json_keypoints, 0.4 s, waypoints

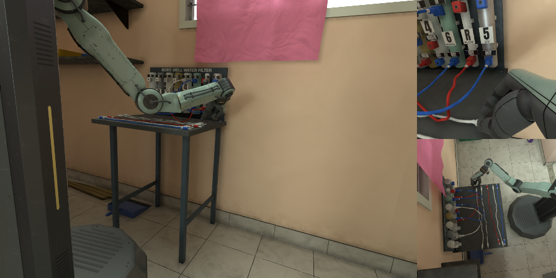R 603 -337 761, 17 65 -74, 97 -25 0, 0, tips 20 43 148, 22 69 151, 7 53 89, -14 48 80. Base. Camera -565 -647 887, 95 23 -20, 24 -97 5
{"arm": {"points": [583.4, -414.9, 850.7, 593.6, -334.8, 761.4, 613.0, -339.7, 761.4], "thumb": [19.7, 42.8, 148.2], "index": [21.6, 69.2, 150.5], "middle": [7.4, 52.8, 89.2], "ring": [-14.1, 48.4, 79.5]}, "base": [0.0, 0.0, 0.000]}

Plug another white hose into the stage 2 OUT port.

{"arm": {"points": [591.4, -387.4, 828.9, 601.6, -307.0, 739.8, 620.9, -311.9, 739.8], "thumb": [19.5, 43.2, 148.8], "index": [21.8, 68.6, 150.1], "middle": [8.0, 52.8, 89.6], "ring": [-13.6, 48.5, 80.0]}, "base": [-0.1, 0.0, 0.000]}
